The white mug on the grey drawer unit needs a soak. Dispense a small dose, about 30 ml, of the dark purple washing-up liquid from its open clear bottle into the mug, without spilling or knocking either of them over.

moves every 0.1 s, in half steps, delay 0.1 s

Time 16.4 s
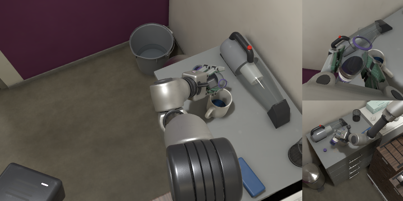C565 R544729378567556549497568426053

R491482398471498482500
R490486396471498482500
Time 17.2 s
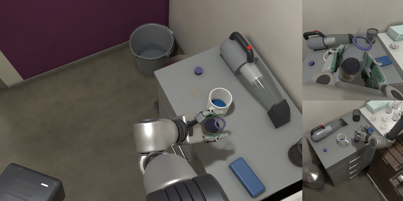C565 R541727337580553529516528405053

R505544446471498482500
R508558462473498481500
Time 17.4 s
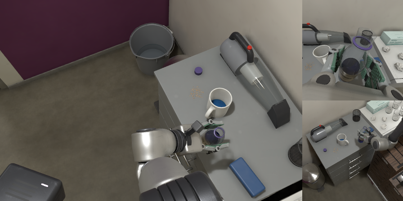C565 R542731330583550525519515403053

R505564476479498487500
R501560486488500493500
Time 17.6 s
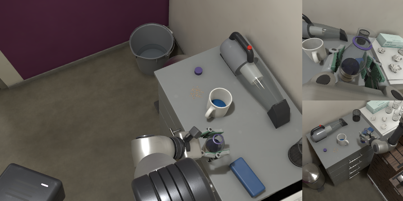C565 R543739326586546521521504402053

R502548494494500496500
R500536498
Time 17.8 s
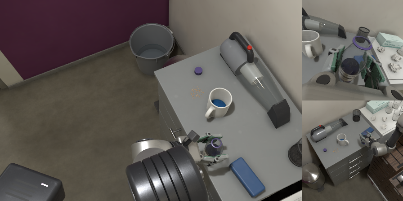C565 R543745326587545519521500402053

R498524496
R498514496
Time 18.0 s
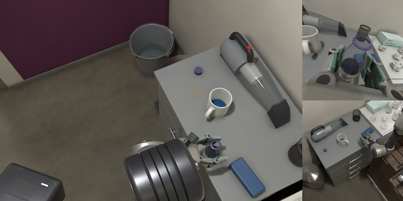C565 R543749326587545519521500402053

R498508498
R500504498
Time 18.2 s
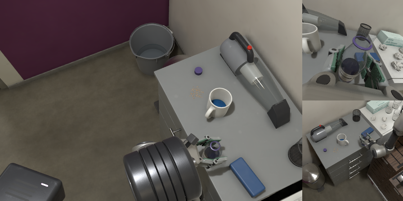C565 R543751325587545519521500402053

hold
hold
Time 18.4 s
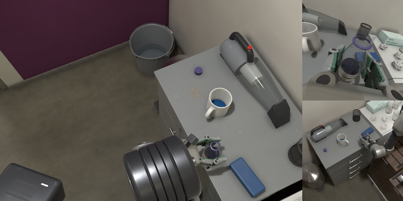C565 R543751326587545519521500402053

hold
R498498498500500500529
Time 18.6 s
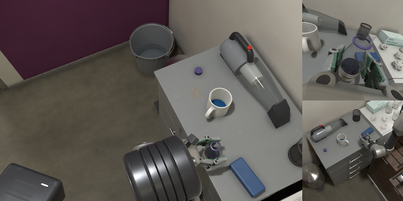C565 R543751326587545519521500402053

hold
hold
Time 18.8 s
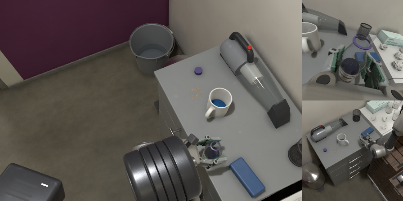C565 R543751326587545519521500402053

hold
hold
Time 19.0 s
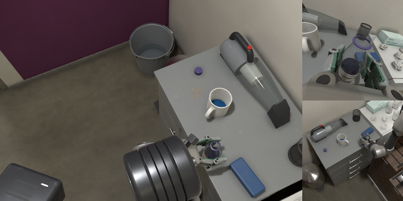C565 R543751326587545519521500402056

hold
hold
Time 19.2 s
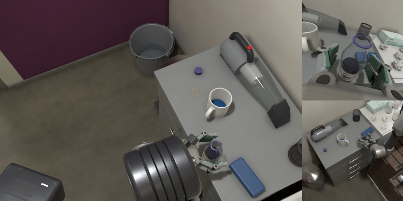C565 R543751326587545519521500402083

hold
R488490495500500500504
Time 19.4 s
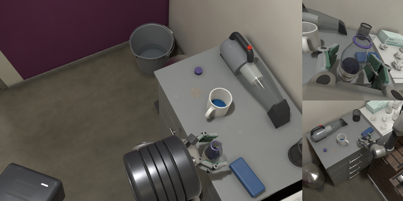C565 R543751326587545519521500402083

R465478490
R443460485
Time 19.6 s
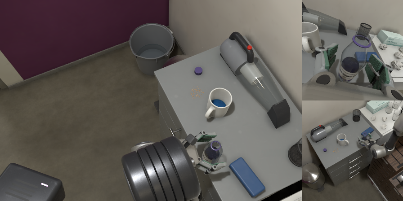C565 R541750325587545519521500402087

R429442482
R425430480
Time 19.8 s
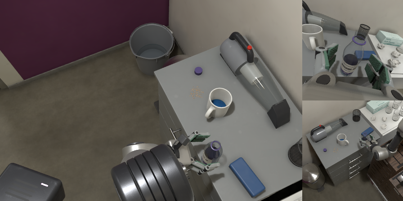C565 R536747324587545519522500402087

R427424480
R435426483
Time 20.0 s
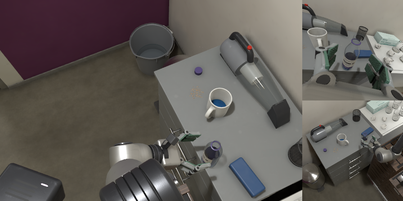C565 R526738322587545519522500402087

R447436487
R463450490
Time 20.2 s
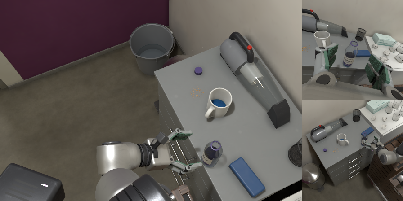C565 R519730320587546520522500402087

R478464493
R488478495
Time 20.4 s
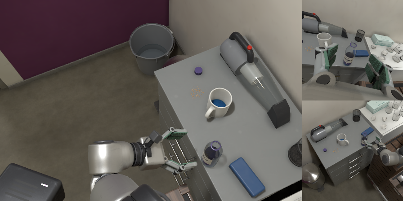C565 R517727320587545519522500402087

R494490496
hold
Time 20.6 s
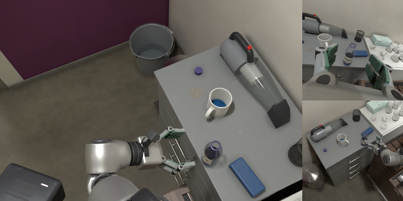C565 R515724319587545519522500402087

hold
hold
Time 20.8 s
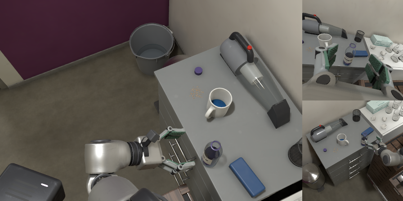C565 R515724319587545519521500402087

hold
hold
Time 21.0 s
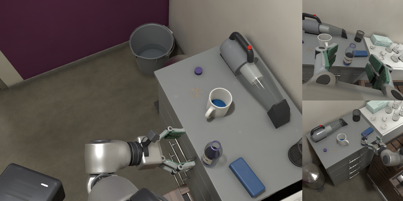C565 R515724319587545519521500402087

hold
hold
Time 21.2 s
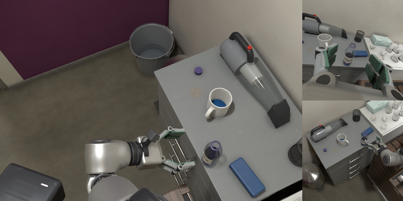C565 R515724319587545519521500402087

hold
hold
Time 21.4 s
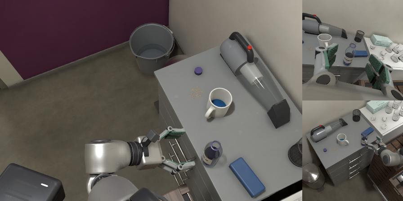C565 R515724319587545519521500402087

R498496498
hold
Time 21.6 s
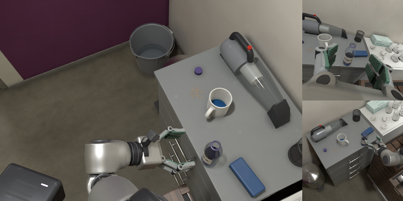C565 R515724319587545519521500402087

hold
hold
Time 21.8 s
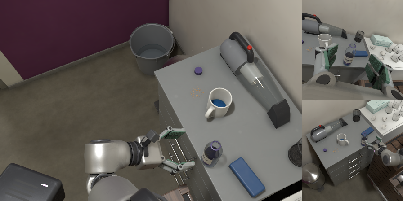C565 R515724319587545519521500402087

hold
hold
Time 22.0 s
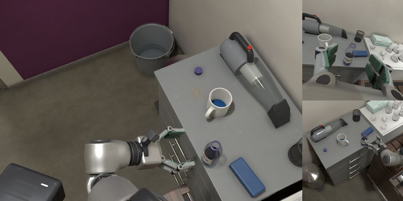C565 R515724319587545519521500402087

done
